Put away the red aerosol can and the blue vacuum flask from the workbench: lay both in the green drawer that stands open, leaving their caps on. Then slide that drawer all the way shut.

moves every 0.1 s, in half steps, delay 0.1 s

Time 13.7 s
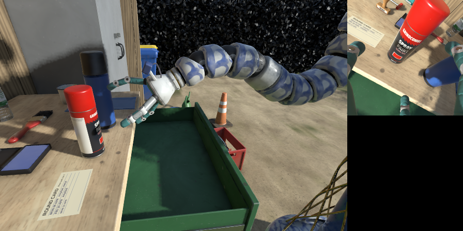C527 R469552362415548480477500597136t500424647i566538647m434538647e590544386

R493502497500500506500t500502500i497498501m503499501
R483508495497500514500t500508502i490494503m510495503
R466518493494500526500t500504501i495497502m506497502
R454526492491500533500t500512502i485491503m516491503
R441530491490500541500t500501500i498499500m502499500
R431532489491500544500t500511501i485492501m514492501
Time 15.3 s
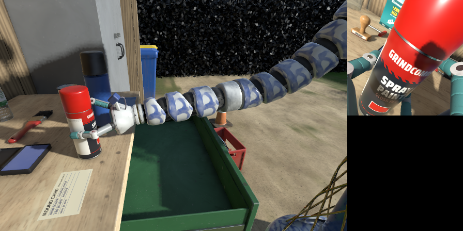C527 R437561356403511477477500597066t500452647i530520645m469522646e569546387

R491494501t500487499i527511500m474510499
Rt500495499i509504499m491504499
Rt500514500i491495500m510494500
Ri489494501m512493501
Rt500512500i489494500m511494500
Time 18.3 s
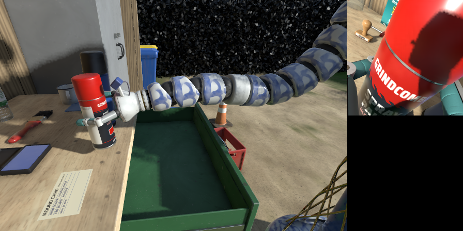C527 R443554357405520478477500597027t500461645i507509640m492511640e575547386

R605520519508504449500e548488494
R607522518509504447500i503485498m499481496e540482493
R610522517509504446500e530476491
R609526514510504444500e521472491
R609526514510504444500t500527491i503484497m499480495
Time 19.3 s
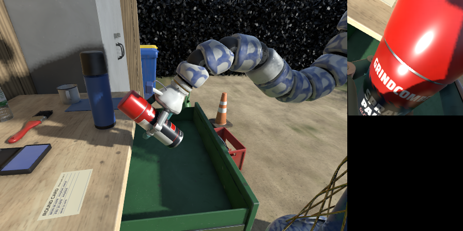C527 R484569363439579488484502599027t500460644i508508640m492510640e587540383

R582572510510504444500
R576588510510504444500
R570604507509504446500
R559616505509504447500i503483497m498480495
R548624505507504451500
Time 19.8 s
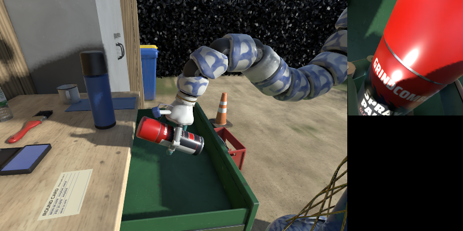C527 R500586366471596495487501599027t500460644i508508641m492510641e583538381

R533612503507502462500
R523598503505502472500
R514584502504502480500
R511580500502502486500
R509570499501500487500
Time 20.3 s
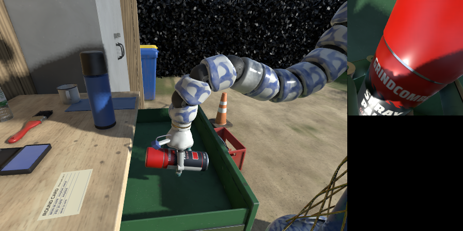C527 R505608367493600499489500599027t500460644i509508641m492510640e576540379

R507558499
R504534500500500496500
R503516499
hold
hold
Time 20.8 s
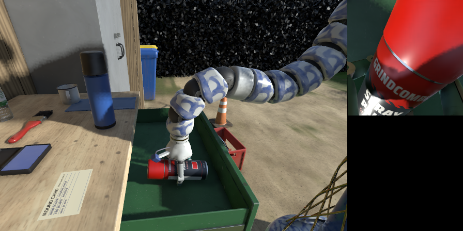C527 R506618367498600500489500599027t500460644i509508641m492510640e573542380

Ri502483496m497480496
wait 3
R501494498
hold
hold
R500496500t500515496i500493499m499490499
Rt500499500i499500500m501500500
R500494500t500498500i502501500m498501500
Rt500501500i501500500m499500500
R503492499t500501500i503500500m497500500
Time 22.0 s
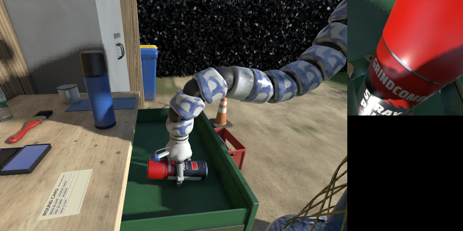C527 R506618367498600500489500599032t500455645i508510641m492512641e572542380

R503492499t500502500i502499500m499499500
Rt500488501i527512504m474511503
R501492498t500492501i529512505m473511504
Rt500480501i541519502m460517502
R501492498t500471498i545522495m455520496
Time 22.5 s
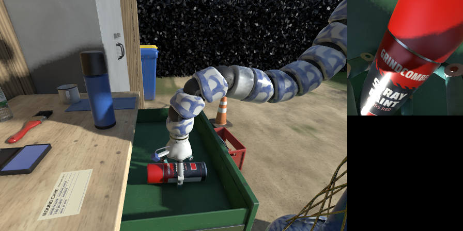C527 R506617367498600500489500599066t500446646i528519645m473521645e572541380

Rt500479500i527514499m473512499
Rt500493500i508505501m491504501
Rt500506501i496499503m503499502
Rt500509501i495498502m504498502
Rt500506500
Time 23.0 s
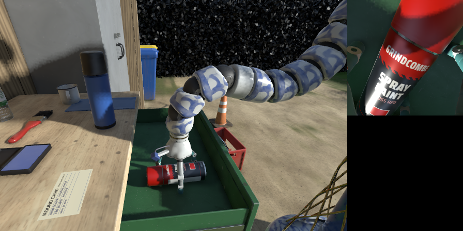C527 R506616367498600500489500599130t500424646i563536646m438536646e572541380

hold
R503494499t500499500i501501500m499501500
R503476499501500503500
R503452499500500504500t500495500i504503500m496503500
R499418502501500509500m496502500e514486508
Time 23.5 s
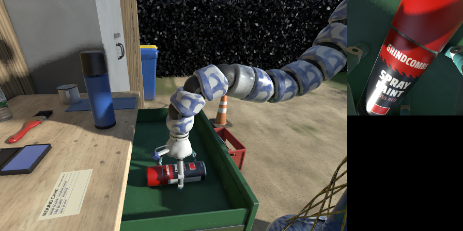C527 R506614367498600500489500599126t500429647i562536646m439536646e573541380

R496392505498500514500t500496500i504502500m496502500e517480511
R483374515497500523500t500497500i503501500m497501500
R472370525497502529500t500497500m497501500
R457376536497502538500i501501500
R446386547497504544500t500498500i501501500m499501500
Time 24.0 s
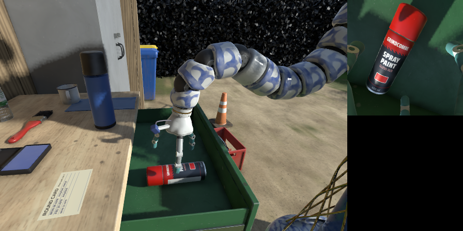C527 R503593370484599498490500599139t500422647i567539646m432539646e577538382

R437396554497504549500t500499500
R431402558497504550500t500499500i501501500m499501500
R430408560496502552500
R428410559498502553500t500499500i501501500
R429410562498502553500
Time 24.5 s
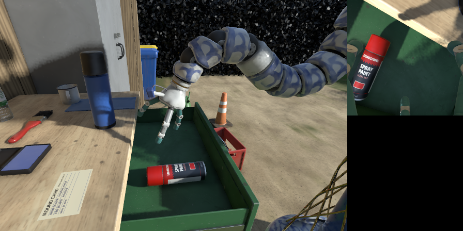C527 R489573380454589496492500600142t500420646i569540646m431540646e581537389

R428410559498504553500t500499500i501500500m499501500
R428410559495504554500e517516548
R428412559495504554500t500499500i501500500m499501500e512516548
R431414558496504552500
R435420553497502549500
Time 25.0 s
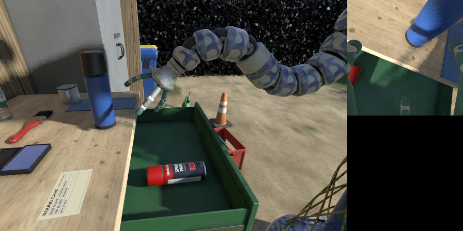C527 R474555392426567496494500600142t500419646i570541646m429541646e584539397

R448436543498502540500
R464452530498502532500
R479470519
hold
hold
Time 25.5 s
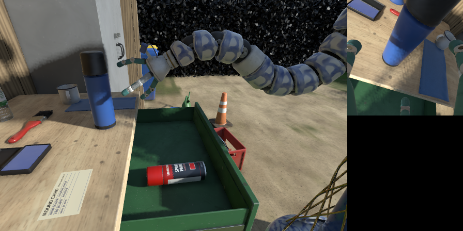C527 R464545399413550496496500600142t500418646i571541646m429541646e585540403

hold
hold
R493504497501500507500
R482510497500500515500t500501500i499499500m501499500
R467520495500500526500
R454528496498500536500t500502501i498499501m502499501
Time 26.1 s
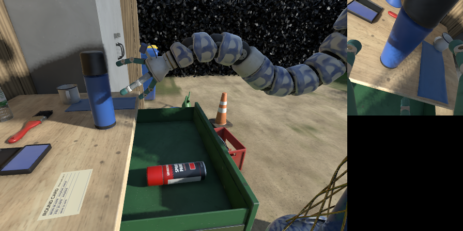C527 R463545399412547496496500600142t500419646i570540646m430541646e585542403

R444536494498500542500t500502500m501499500
R435540495497500544500t500503500
R429538494498500542500t500507502i489494503m510494503
R424532495498500536500t500503500i496498500m504498500
R424526495499500528500t500503499i498499499
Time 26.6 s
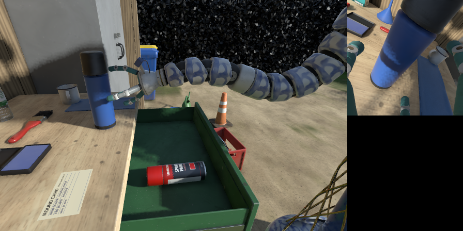C527 R451551399403523496496500600137t500423647i566538648m433538647e585549403

R426520496499500517500t500505501i494496502m507496502
R428512496t500502499i498499499m502499499
R432502498t500508500i493496499m507496499
R441502495t500505501i494497501m506496501
R451498497t500518501i479488501m522487501
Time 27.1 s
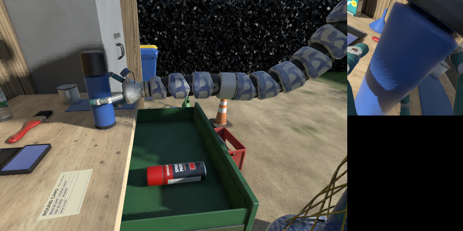C527 R436554398401511496496500600121t500430647i559534648m441534647e573548403

R468496498t500501499i499500499m501500499
R486496498t500498498i504502498
Rt500494499
Rt500503500i497498499m504498499
Rt500515500i491495500m509494500
